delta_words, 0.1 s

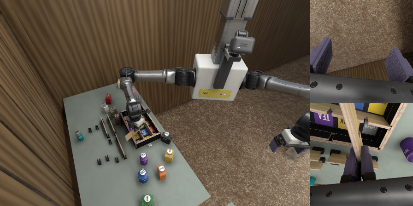R -118 827 616, -3 100 -3, 78 0 -62, 5. L 569 627 363, 0 100 0, -100 0 8, 94. Camera 961, 0 70 72, 100 0 0

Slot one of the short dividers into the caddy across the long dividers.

R right 26 down 3 away 13 cw 9 close 5 L right 0
